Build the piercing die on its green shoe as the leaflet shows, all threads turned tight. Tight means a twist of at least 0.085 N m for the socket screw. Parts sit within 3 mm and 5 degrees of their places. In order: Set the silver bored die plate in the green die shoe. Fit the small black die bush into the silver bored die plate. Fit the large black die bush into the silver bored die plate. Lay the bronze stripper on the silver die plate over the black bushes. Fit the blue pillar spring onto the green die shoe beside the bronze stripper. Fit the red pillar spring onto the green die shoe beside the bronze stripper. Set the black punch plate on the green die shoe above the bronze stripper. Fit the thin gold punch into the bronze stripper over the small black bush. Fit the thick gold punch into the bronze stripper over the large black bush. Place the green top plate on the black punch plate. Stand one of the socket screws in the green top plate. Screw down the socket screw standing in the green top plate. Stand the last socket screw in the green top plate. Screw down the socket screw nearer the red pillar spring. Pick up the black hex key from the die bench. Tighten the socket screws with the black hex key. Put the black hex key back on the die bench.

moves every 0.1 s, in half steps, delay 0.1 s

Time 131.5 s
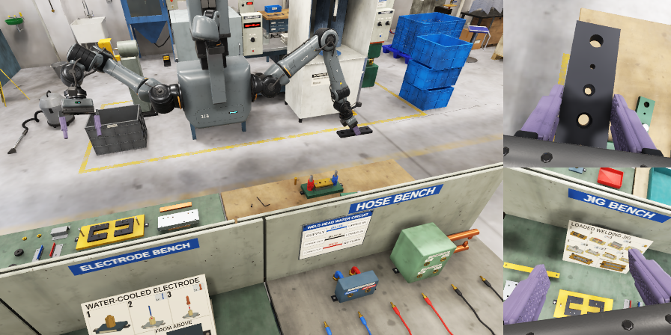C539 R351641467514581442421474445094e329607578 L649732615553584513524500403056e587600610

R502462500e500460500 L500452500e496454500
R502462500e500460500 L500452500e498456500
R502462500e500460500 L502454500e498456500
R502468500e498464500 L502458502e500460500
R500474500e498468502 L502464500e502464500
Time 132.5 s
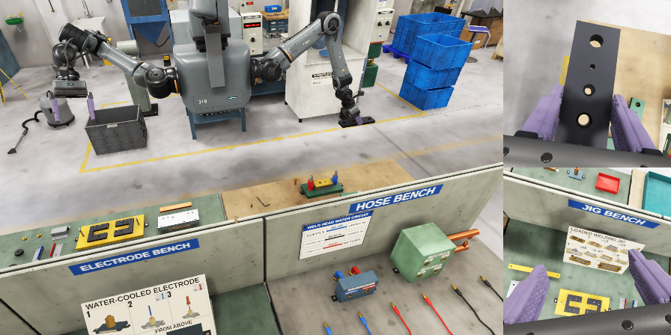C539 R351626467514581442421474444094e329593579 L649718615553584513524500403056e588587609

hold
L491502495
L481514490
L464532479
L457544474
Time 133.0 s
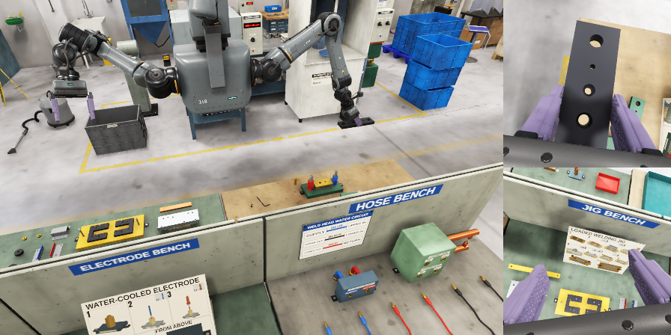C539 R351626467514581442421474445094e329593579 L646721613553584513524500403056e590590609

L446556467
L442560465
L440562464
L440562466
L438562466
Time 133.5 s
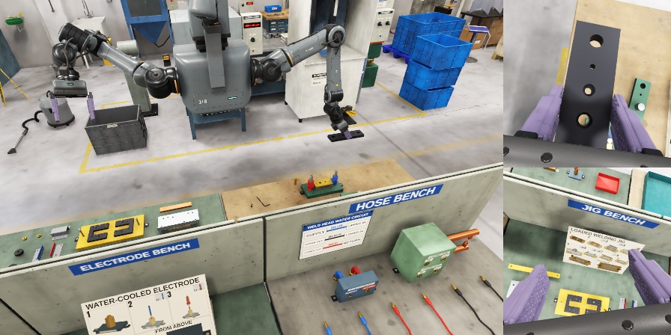C539 R351626467514581442421474445094e329593579 L631739604554583513524500403056e597605607

L438560464
L440560462
L440562464
L440562464
L440560466
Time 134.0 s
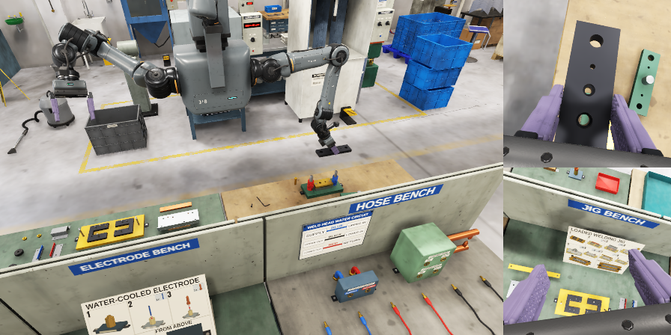C539 R351626467513581442421474445094e329593579 L614758595553583513524500403056e602627601

L446556467
L451550472
L463534477
L474520485
L489506493
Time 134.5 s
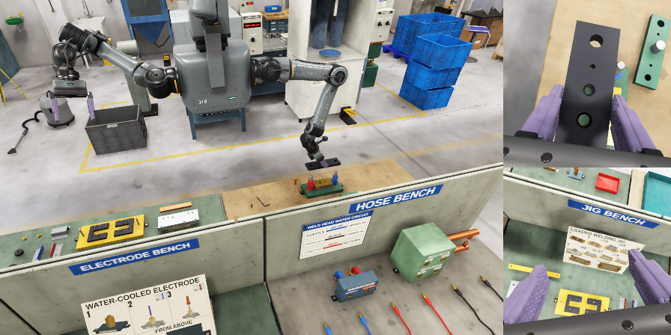C539 R351626467513581442421474445094e329593579 L601773587553584513524500403056e602645596

hold
hold
hold
hold
L502492500
hold
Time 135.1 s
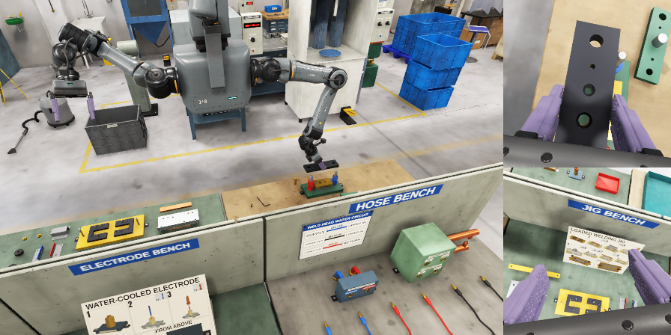C539 R351626467514581442421474445094e329593579 L600774586553584513524500403056e602645596

hold
hold
L504492486500498498500
L510492471
L514496453
L514500451500498498500
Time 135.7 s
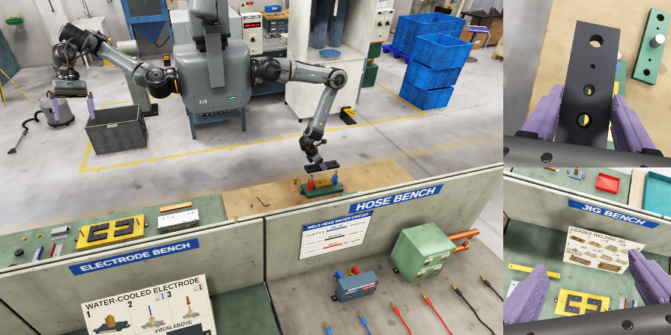C539 R351626467514581442421474445094e329593579 L601774582553584514525500403056e602647594

L511504463
L504508482
L502510496
L500514498
L500524498
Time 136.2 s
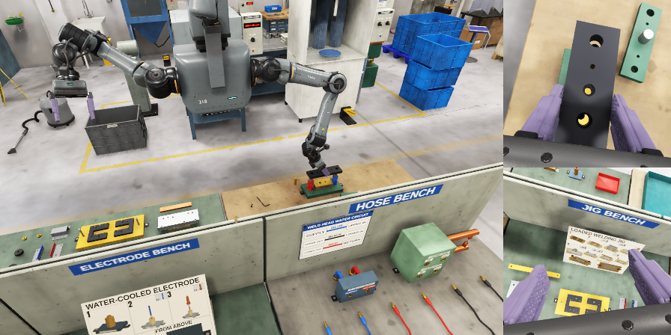C539 R351626467514581442421474445094e329593579 L603778576553583514526500403056e601652591

L500534500e490532483
L500530500e492526483
L502518500
L502504502
hold
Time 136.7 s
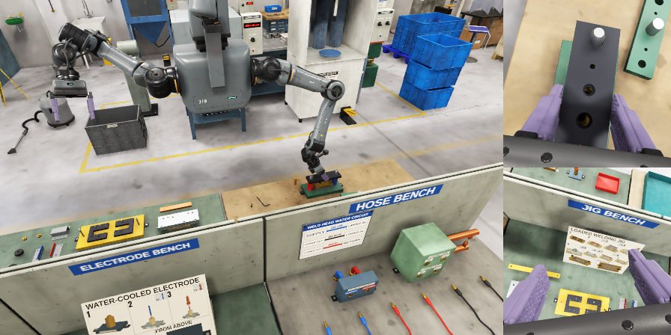C539 R351626467514581442421474445094e329593579 L603787576553583514526500403056e599658588

L500492500
hold
L502500500500500500510
L502500500500500500507
L502498500
hold
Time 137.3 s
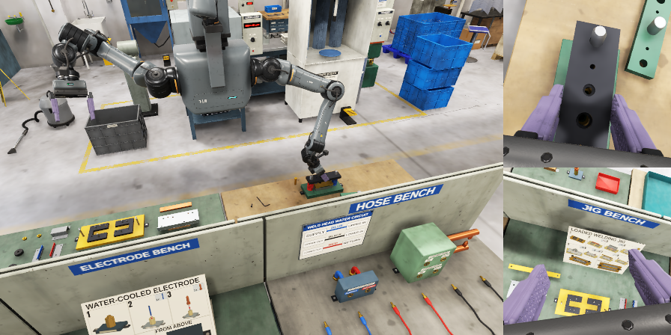C539 R351626467514581442421474445094e329593579 L603787576553584514526500403056e599658588

hold
hold
L498498500
L500484500
L498468498500502500500
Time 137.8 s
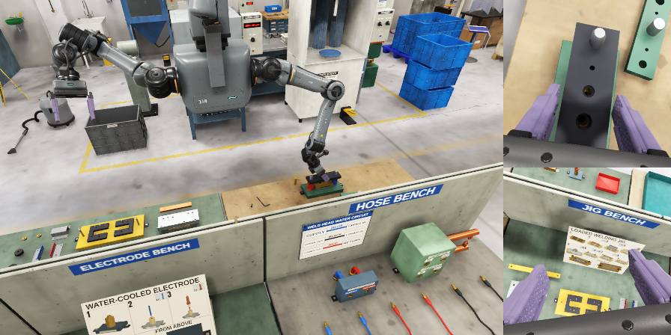C539 R351626467514581442421474445094e329593579 L604786576553583514526500403063e599657589

L489448489500508500500
L477436473500516502474
L458444452500522504500
L439462436500524504500
L429480425500526504500
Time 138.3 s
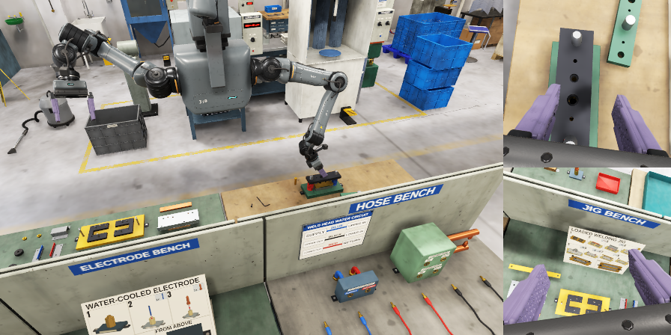C539 R351627467514581442421474445094e329593579 L595772566553585506510500401055e602649591

L427490420500526504500
L427496422500526504500
L427498422500526504500
L427500422501526504500
L427504424501526504500e476556451
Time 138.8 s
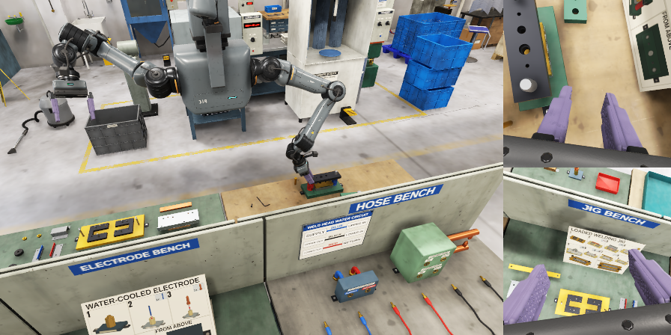C539 R351626467514581442421474445094e329593579 L575770545549587493485500401037e598661582

L427512424500526504500e470552446
L429520425500526502500e468552446
L434536431502526502500
L439552438501526504500
L455566454501524504500
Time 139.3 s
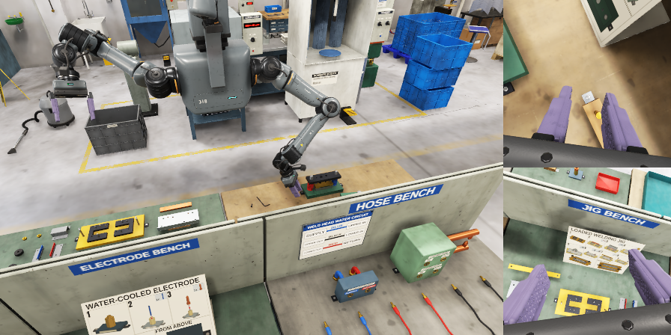C539 R351626467514581442421474445094e329593579 L556779525543588482461500408037e590674566

L471572472501520504500
L486560486501516504500
L497540494500510502500
L500520498
hold
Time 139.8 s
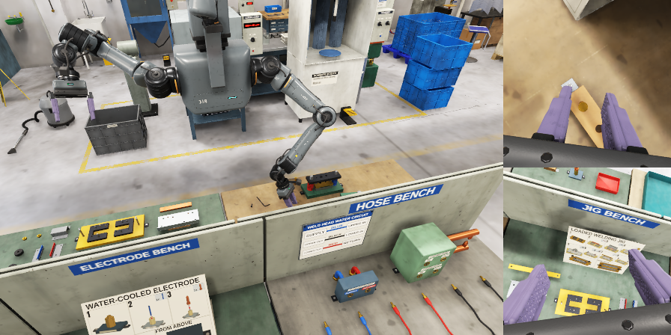C539 R351626467514581442421474445094e329593579 L552792521539589478450500413037e585677556

hold
hold
L502512502
L504522502
L502522502
L500518500
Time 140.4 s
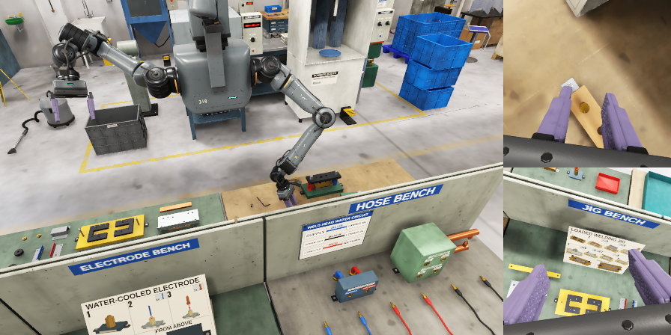C539 R351626467514581442421474445094e329593579 L553795521539589478450500413037e584678555

L500512500
hold
hold
L500500500500502500463
L500500500
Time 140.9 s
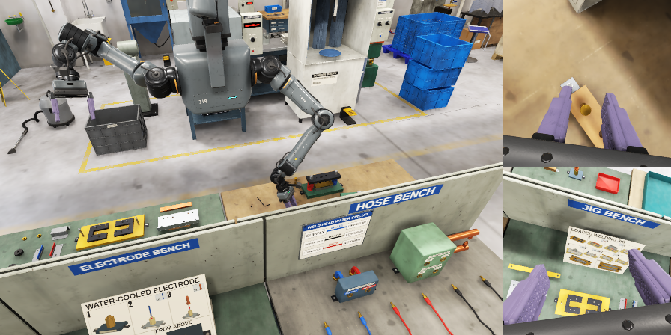C539 R351626467514581442421474445094e329593579 L553797521539589478450500413037e583679554

hold
hold
hold
hold
hold
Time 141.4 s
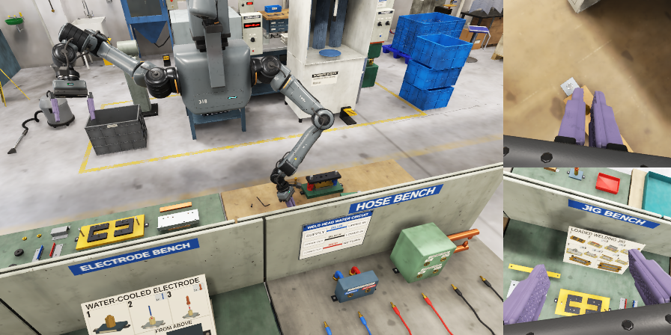C539 R351626467514581442421474445094e329593579 L553797521539589477450500414011e583678554

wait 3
L498500500
hold
hold
L500484500
L500464500
L502438502
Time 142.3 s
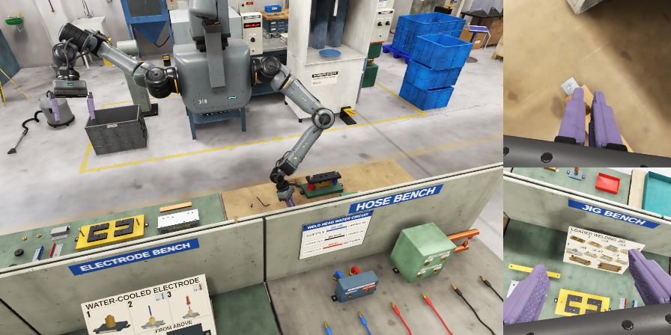C539 R351626467514581442421474445094e329593579 L552794521539589477450500414011e585677556

L505418505
L518408514e541454539
L531406526e542446548
L545416540e545432556
L558434556
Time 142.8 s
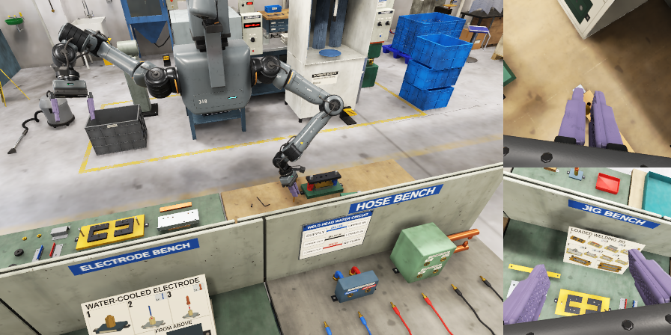C539 R351626467514581442421474444094e329593579 L558770527539589477449500414011e596663568

L568456567
L576472572
L578486572
L578494572
L578498572
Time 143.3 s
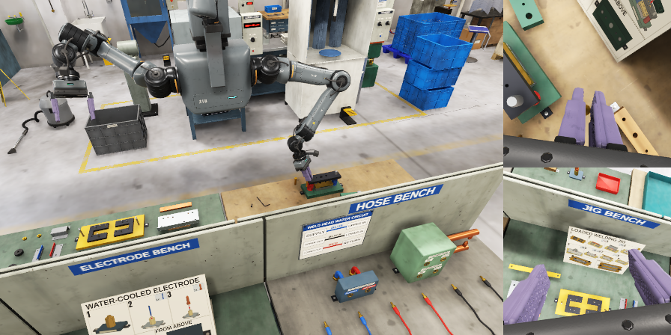C539 R351626467514581442421474444094e329593579 L578763546539589478450500414011e603642589

L579500574
L577502574
L577504574
L578506572
L572512567
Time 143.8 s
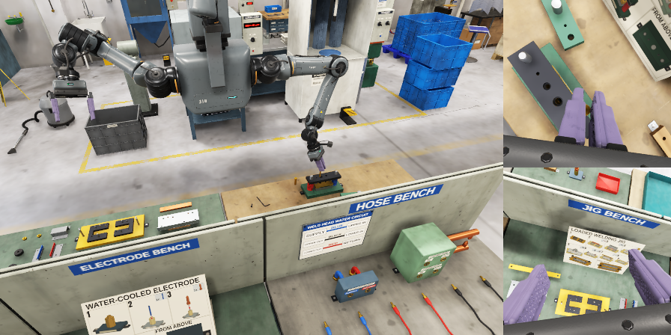C539 R351626467514581442421474444094e329593579 L600764567539589477450500414011e602631603

L554522553
L534530534
L516526514
L505518505
L500510502
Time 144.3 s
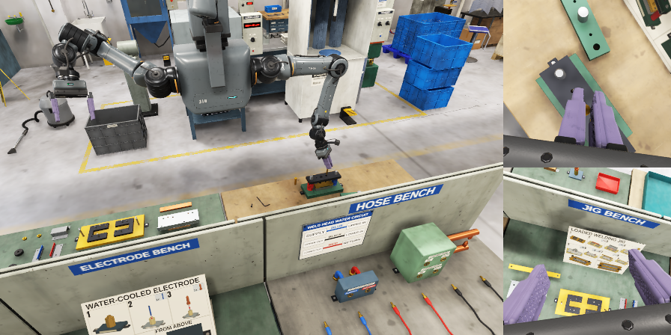C539 R351626467514581442421474445094e329593579 L609770575539589477450500414011e602633601

hold
hold
hold
L500504498
L498510498
L498510500
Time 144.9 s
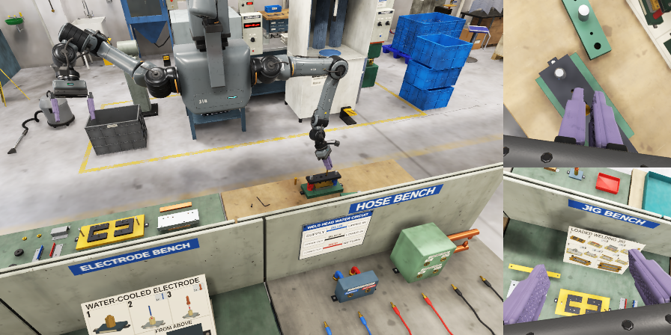C539 R351626467514581442421474445094e329593579 L609771575539589477450500414011e602635600

L500508500
L500506500
L500506500
L500508500
L500508500
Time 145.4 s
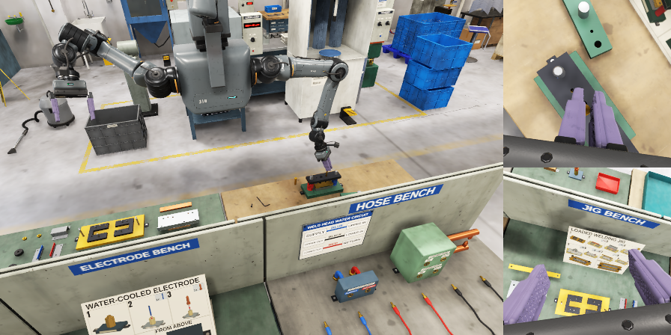C539 R351626467514581442421474445094e329593579 L609773575539589477450500414011e602637599

hold
L500502500
hold
hold
L500510500
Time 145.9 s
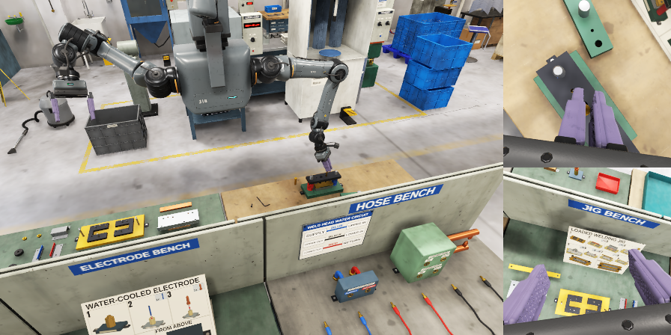C539 R351626467514581442421474445094e329593579 L609774575539589478450500414011e602638598

L500518500
L500522500
L500524498
L500524500
L498524500e497524494
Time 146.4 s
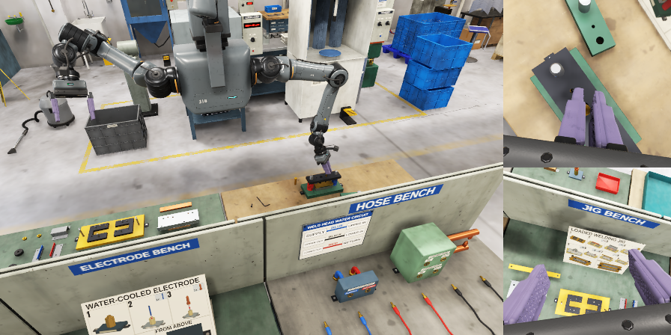C539 R351626467514581442421474445094e329593579 L609780575539589477450500414011e602643594

L500522500
L500518500
L500510498
hold
L500500500
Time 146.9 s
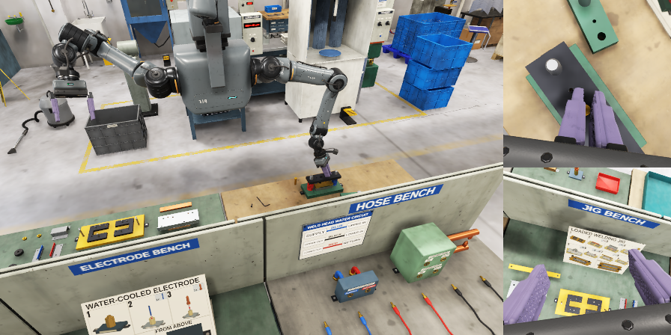C539 R351626467514581442421474445094e329593579 L609784575539589478450500414011e602647593

hold
L500500500500500500510
L500500500500500500509
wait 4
L500496500
L498482502500498500500
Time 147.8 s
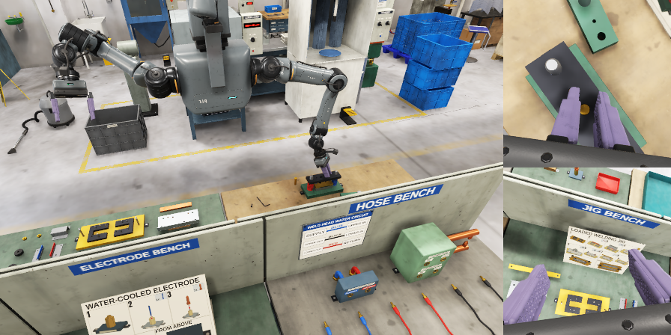C539 R351626467514581442421474445094e329593579 L608784575539589477450500414020e602647593

L494466503500496500521
L471452508500494500500
L442448515500490500500
L416462524500488502500
L404480528500488502500
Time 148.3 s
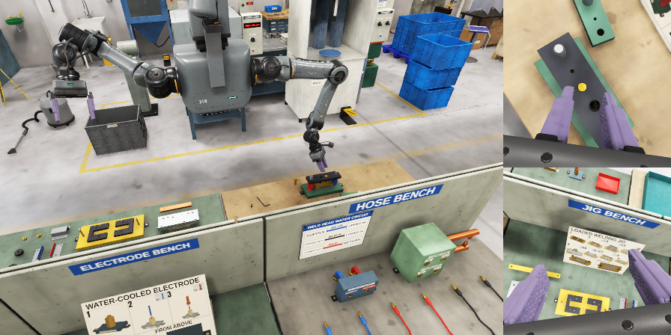C539 R351626467514581442421474445094e329593579 L597772578540590481456500410041e602639598

L396498529502488502500
L396512529502486502500e488568486
L404536526500486500500e478594483
L416558526500486500500
L440576515500488502500
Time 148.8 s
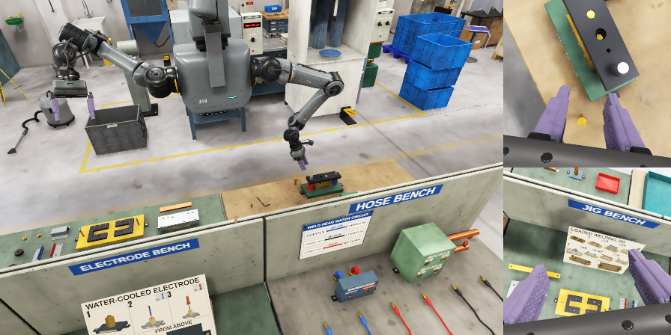C539 R351626467514581442421474445094e329593579 L571779586541590486468500405041e598659594

L465580510500490502500
L485566506500492500500
L494546503502494500500
L500524502
hold
